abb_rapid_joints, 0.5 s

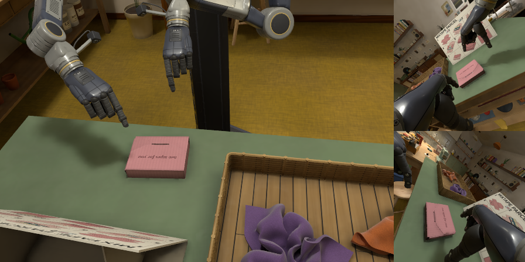R joints 96 66 -101 96 104 -45 -54, 443 -336 131, 19 15 -97, 76 61 24, 66, tips 15 -8 124, 15 102 125, 6 43 74, -10 40 66, -21 39 59. L joints -31 28 -58 97 -21 -99 69, 311 -163 123, 15 -3 -99, -96 22 -15, 58, tips 15 3 124, 15 -96 125, 6 -44 74, -10 -40 66, -21 -39 60. Torso joints 695. Base. Camera 1084 -184 661, -71 6 -70, 16 98 -8
T_ROB_R: MoveAbsJ [96.5,66.1,-101.0,96.1,104.0,-44.5,-54.3], vmax, fine, tool0;
T_ROB_R: g_MoveTo 66.0;
T_ROB_R: Set_thumb [15.1,-8.3,124.2];
T_ROB_R: Set_index [15.5,102.0,125.0];
T_ROB_R: Set_middle [6.1,43.4,74.0];
T_ROB_R: Set_ring [-10.2,40.3,66.0];
T_ROB_R: Set_little [-21.4,39.1,59.3];
T_ROB_L: MoveAbsJ [-30.5,28.2,-57.7,97.1,-20.8,-98.7,69.2], vmax, fine, tool0;
T_ROB_L: g_MoveTo 58.3;
T_ROB_L: Set_thumb [15.1,3.3,124.4];
T_ROB_L: Set_index [15.3,-96.4,125.1];
T_ROB_L: Set_middle [6.0,-43.6,74.2];
T_ROB_L: Set_ring [-9.6,-39.9,65.8];
T_ROB_L: Set_little [-21.3,-39.2,59.9];
Set_torso [695.0];
Set_base [0.0,0.0,0.0];

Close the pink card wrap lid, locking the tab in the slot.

Stop;
